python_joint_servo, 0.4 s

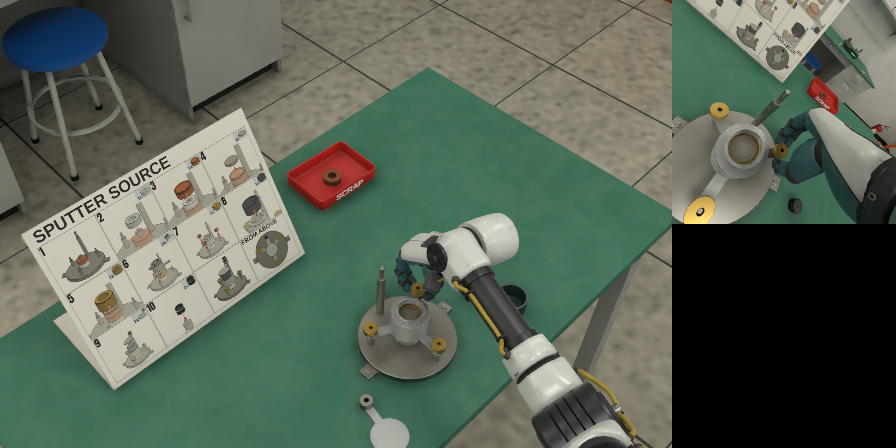R joints 33 34 64 40 -64 -19, 568 -499 65, 0 0 -100, 100 5 0, 23, tips 15 27 124, 24 63 126, 7 66 126, -10 42 56, -22 42 51. Torso joints 392. Base. Camera 35 178 1166, 50 -45 -74, -68 -73 -1
arm.servo_j([0.575, 0.596, 1.121, 0.698, -1.124, -0.326])
arm.gripper.move(0.023)
arm.move_thumb(0.015, 0.027, 0.124)
arm.move_index(0.024, 0.063, 0.126)
arm.move_middle(0.007, 0.066, 0.126)
arm.move_ring(-0.010, 0.042, 0.056)
arm.move_little(-0.022, 0.042, 0.051)
torso.move(0.392)
base.move(0.000, 0.000, 0.000)

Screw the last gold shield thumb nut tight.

arm.servo_j([0.385, 0.683, 1.281, 0.951, -0.885, -0.413])
arm.gripper.move(0.029)
arm.move_thumb(0.015, 0.025, 0.124)
arm.move_index(0.023, 0.069, 0.126)
arm.move_middle(0.006, 0.068, 0.126)
arm.move_ring(-0.010, 0.040, 0.064)
arm.move_little(-0.021, 0.040, 0.057)
